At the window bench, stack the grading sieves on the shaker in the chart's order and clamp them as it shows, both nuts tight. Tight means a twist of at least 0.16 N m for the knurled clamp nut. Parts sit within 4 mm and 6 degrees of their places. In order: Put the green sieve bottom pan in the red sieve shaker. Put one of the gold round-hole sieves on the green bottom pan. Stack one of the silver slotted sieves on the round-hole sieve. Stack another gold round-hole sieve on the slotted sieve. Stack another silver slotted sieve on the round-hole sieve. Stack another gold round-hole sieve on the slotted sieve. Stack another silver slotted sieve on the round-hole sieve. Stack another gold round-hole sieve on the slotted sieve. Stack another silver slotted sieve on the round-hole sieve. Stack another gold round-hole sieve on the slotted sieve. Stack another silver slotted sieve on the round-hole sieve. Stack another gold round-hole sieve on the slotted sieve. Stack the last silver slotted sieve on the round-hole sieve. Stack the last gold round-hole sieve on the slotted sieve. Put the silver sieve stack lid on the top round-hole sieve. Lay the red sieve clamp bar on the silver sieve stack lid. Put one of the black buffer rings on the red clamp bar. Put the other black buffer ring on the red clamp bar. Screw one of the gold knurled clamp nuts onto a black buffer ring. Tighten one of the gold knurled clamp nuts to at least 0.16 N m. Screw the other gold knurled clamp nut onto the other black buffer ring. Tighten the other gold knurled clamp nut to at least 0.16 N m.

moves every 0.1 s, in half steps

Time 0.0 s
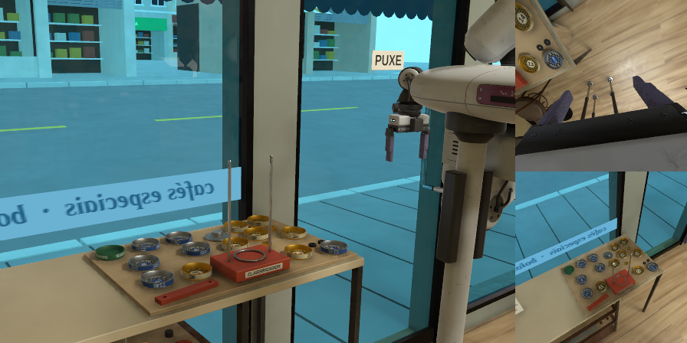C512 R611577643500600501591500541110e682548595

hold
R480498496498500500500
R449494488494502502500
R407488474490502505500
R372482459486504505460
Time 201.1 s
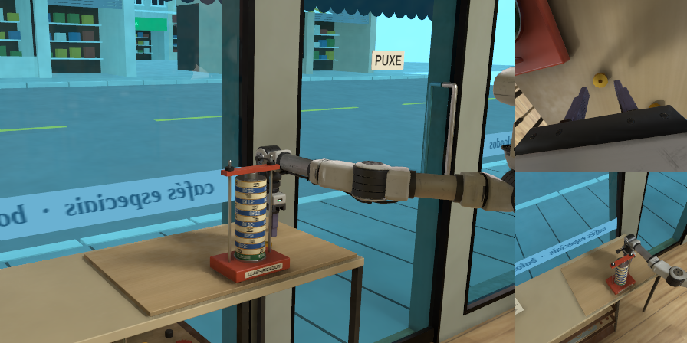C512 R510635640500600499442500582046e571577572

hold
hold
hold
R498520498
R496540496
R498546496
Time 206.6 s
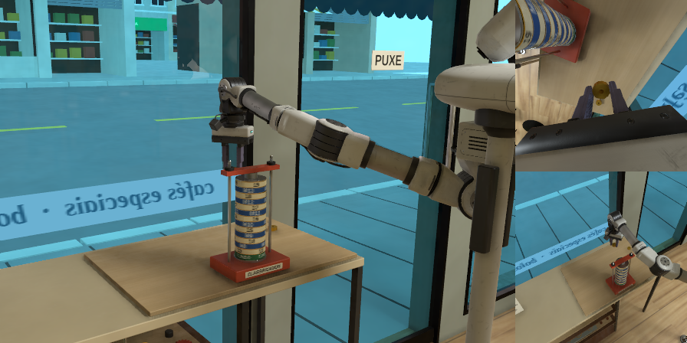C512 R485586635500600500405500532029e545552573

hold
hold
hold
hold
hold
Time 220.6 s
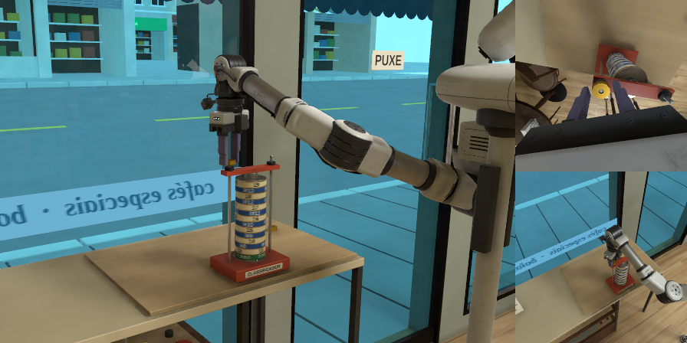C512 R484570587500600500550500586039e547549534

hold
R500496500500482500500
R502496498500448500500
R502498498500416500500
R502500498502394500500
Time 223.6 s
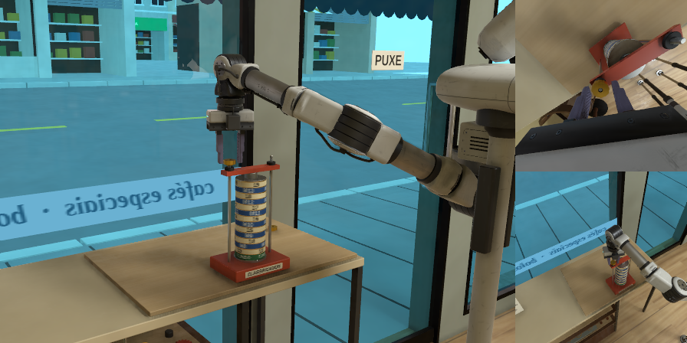C512 R484570587500600500594500534038e551540533

R500500500500458500500
hold
hold
R500502500500500500500
hold
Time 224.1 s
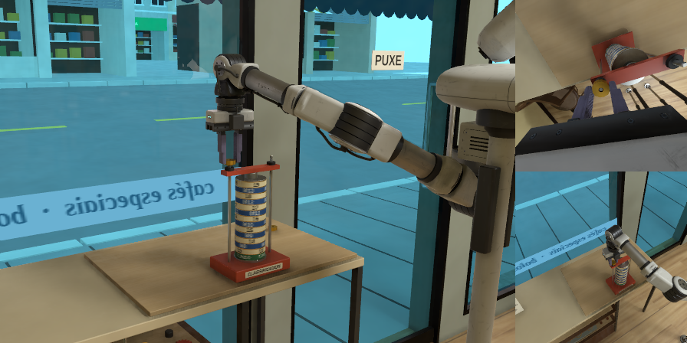C512 R484570587500600500586500551029e552539533

hold
hold
R500502502500536500504
R500502502500574500500
R500502502500602500500
R500500502500614500500
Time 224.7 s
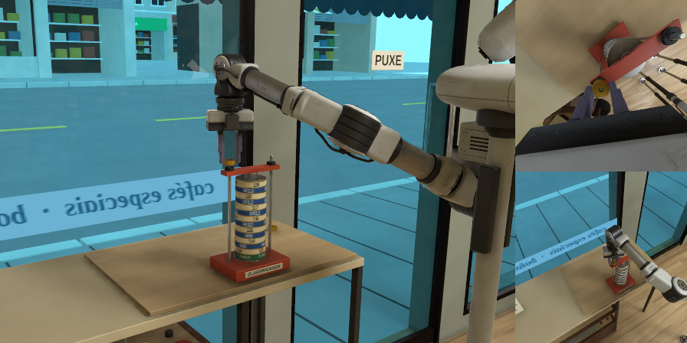C512 R484570587500600500599500511029e551541534

R500500502500620500500
R500500502500622500500
R500500502500622500500
R500500502500622500500
R500500502500622500500
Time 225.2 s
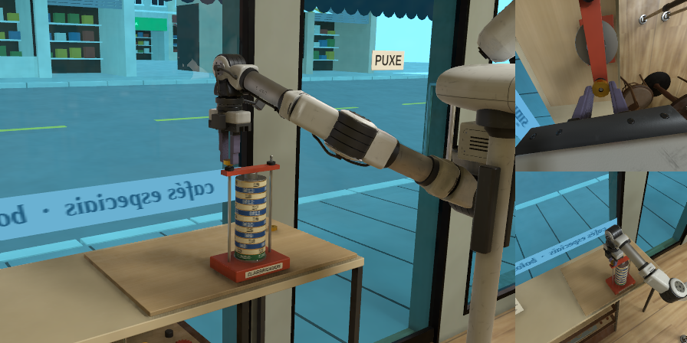C512 R484570587500600499559500419029e550544534

R502500502500622500500
R502500502500622498500
R502500502500622498500
R502500500500622500500
R502500500500620500500
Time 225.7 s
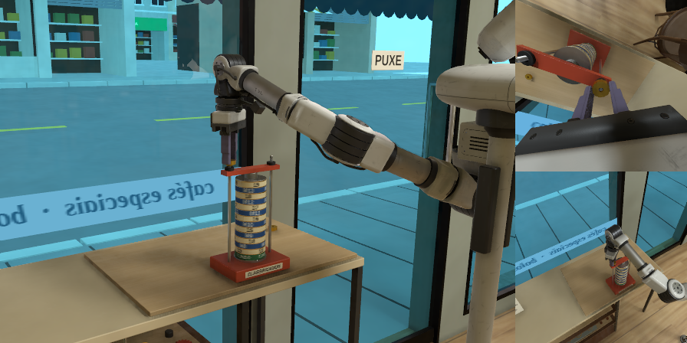C512 R484570587500600499457499410029e548546534

R502500500500620500500
R502500500500622500500
R502500500500622500500e502494498
R502500500500620500500
R502500500500620500500
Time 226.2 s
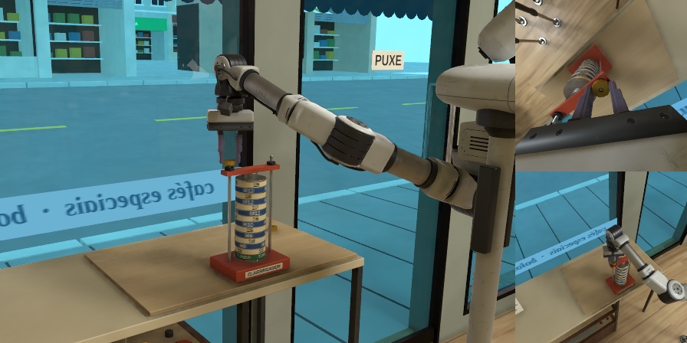C512 R484570587499600500400499493029e548547534

R500500500498622500500
R500500498500622500500
R500500498500620500500e502498498
R500500500500620500500e504490496
R500500500500620502500
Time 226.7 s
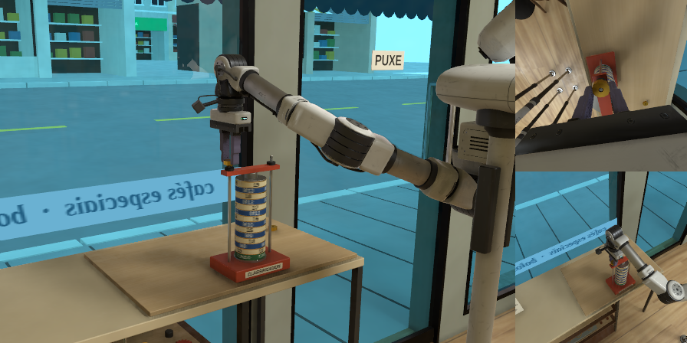C512 R484570587500600500446500584029e548547533

R500500500500622500500
R498500500500620500500
R498500500500608500500
R498500500500592502500
R498500500500556502500
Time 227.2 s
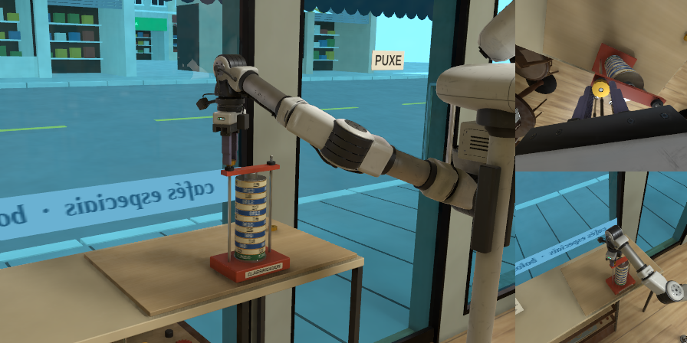C512 R484570587500600500539499592029e548548534

R498500500500522500500
R498500500500504500500
hold
R500500500500500502515
R500500500500500502509
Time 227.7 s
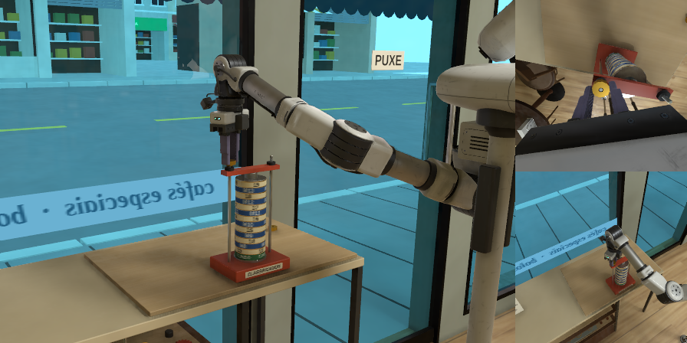C512 R484570587500600500549499587029e547549534

hold
R498500500500498500500
hold
hold
hold
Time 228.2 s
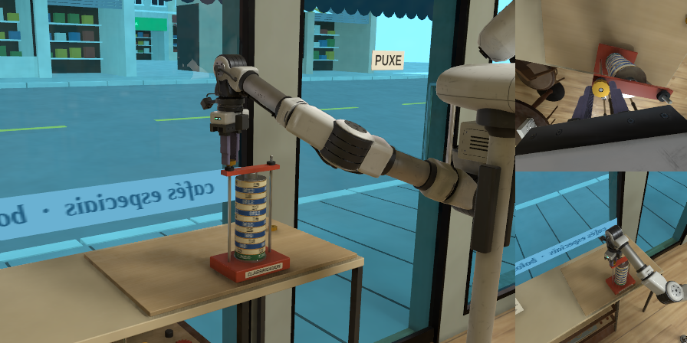C512 R484570587500600501548499588029e547549534

hold
hold
hold
R502500500500494500500
R502500500500466500500
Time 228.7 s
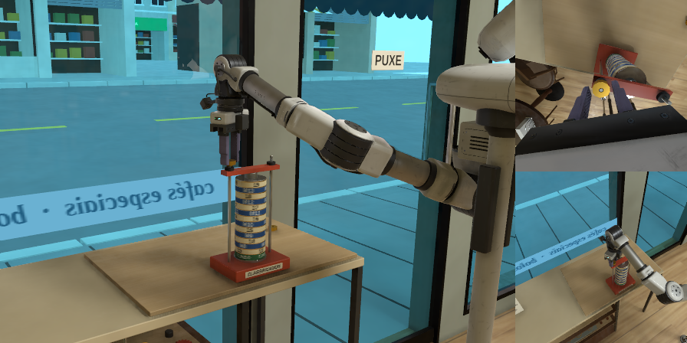C512 R484570587500600501545500589038e548549533

R500500500500430500500
R500500500500402500500
R500500500500388500500
R500500500500380500500
R500500500500378500500
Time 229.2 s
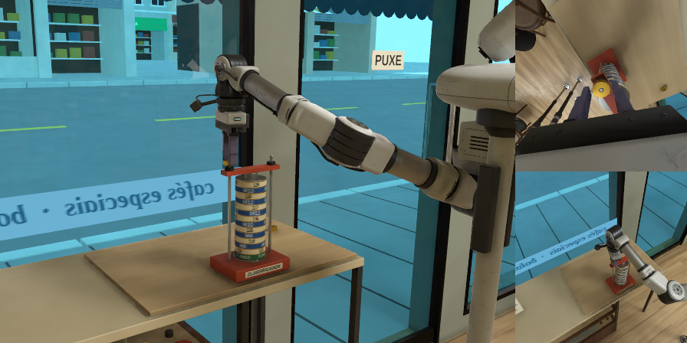C512 R484570587499600500457500590038e548547533

R500500500502380500500
R500500500502380500500
R500500500500380500500
R500500500500380500500
R500500500500380500500
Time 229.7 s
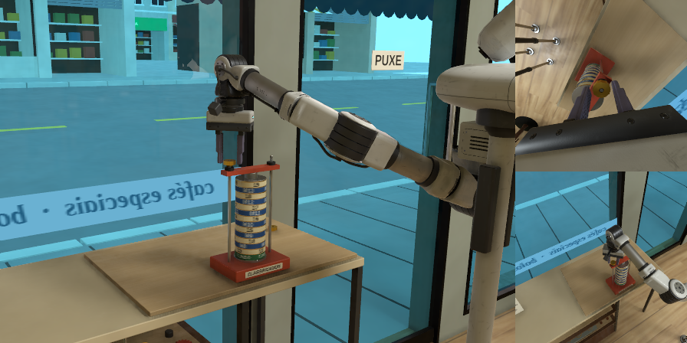C512 R484570587499600500400499506038e549544533

R502500500500378500500
R502500500500378500500
R500500500500380500500
R500500500500380500500
R500500500500380500500
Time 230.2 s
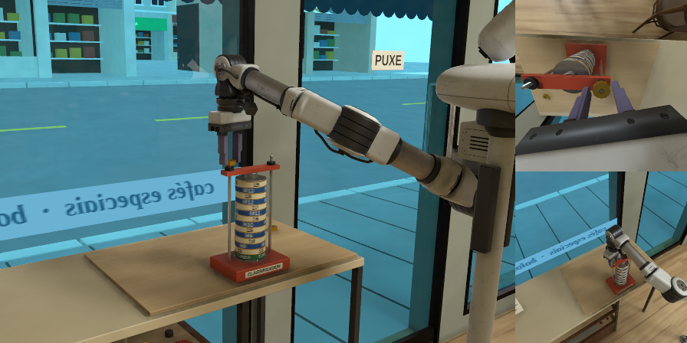C512 R485570587500600499446499416038e551541533

R500500500500380500500
R500500500500380500500e500500500
R500500502500380502500
R500500502500378500500
R500498500500378500500e500502500
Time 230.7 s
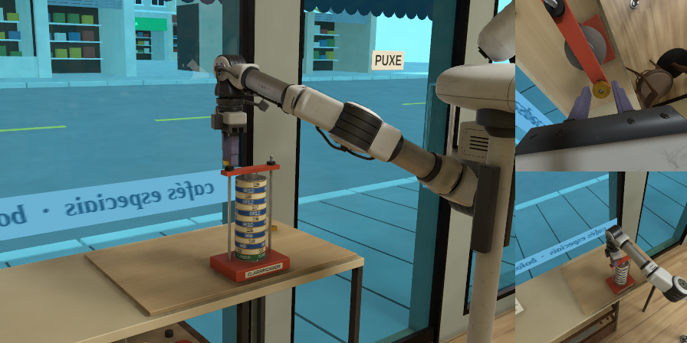C512 R484570587501600500548499412038e552539534

R500500500500380500500
R500502500500380500500
R500500500500380500500e500502498
R502500500500380500500e494512497
R500500500500382500500
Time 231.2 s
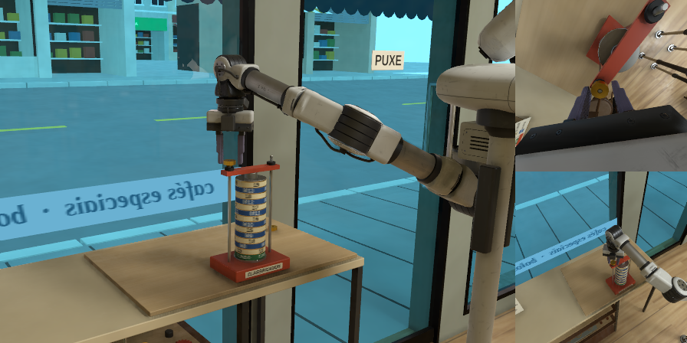C512 R485570587500600500600500498038e551540533

R498500500500390500500
R500500500500406500484e502496500
R500500500500444500500
R500500500500478500500
hold
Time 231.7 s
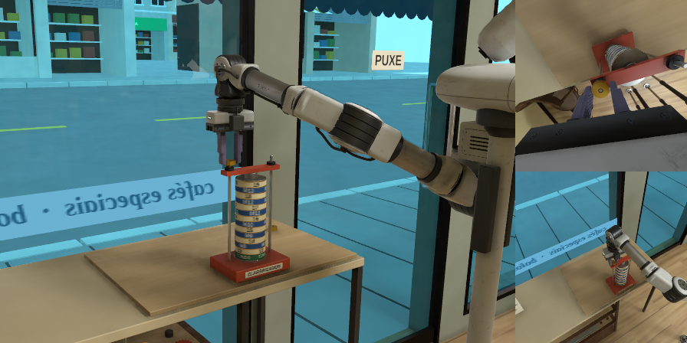C512 R484570587500600500586500551030e552540533

hold
hold
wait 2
R502500500500536498504
R500500500500574498500
R500500500500602500500
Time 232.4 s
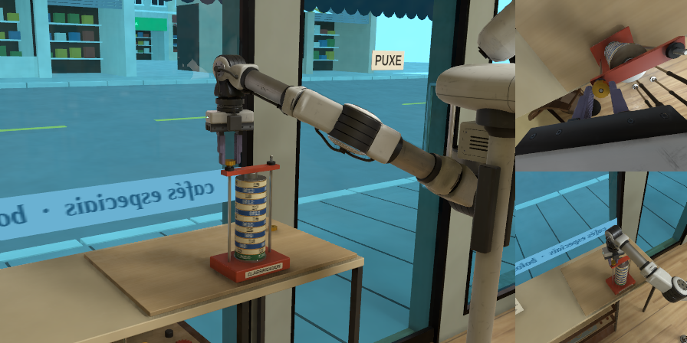C512 R484570587500600500596500529029e551540533

R500498500500614500500
R500498500500620500500
R502498500500622500500
R502498500500622500500
R502498500500620500500
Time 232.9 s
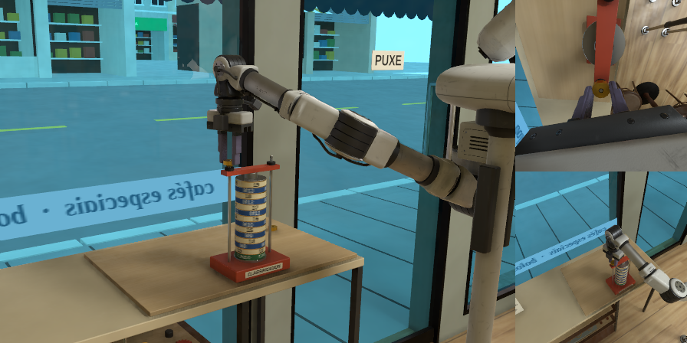C512 R484570587500600500574500432029e550543533

R502498500500620500500
R502498500500622500500
R502498500500622500500
R502498500500620500500
R502498500500620500500
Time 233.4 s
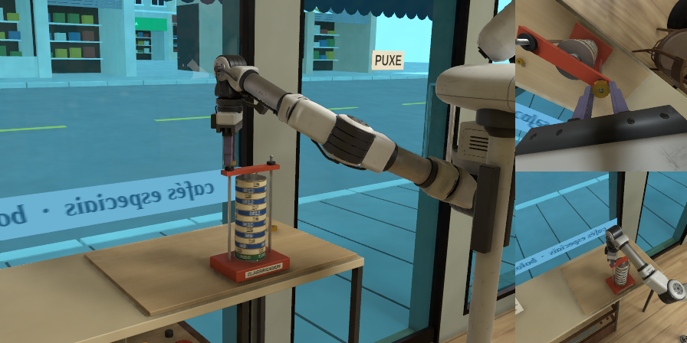C512 R484570587500600500477500403029e549546533

R502498500500622500500
R502498498500622500500
R500498500498620500500e500498500
R500498498498620500500
R500498498500620500500
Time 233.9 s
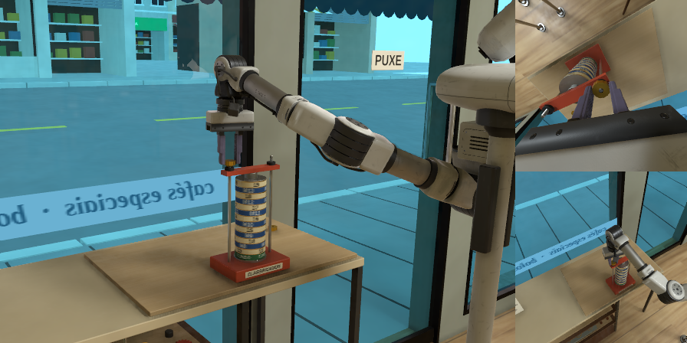C512 R484570587499600499404499473029e548547533

R500498498500622500500
R500498498500622500500
R500498500500620500500
R500498500500620500500e506486498
R500498500500622500500
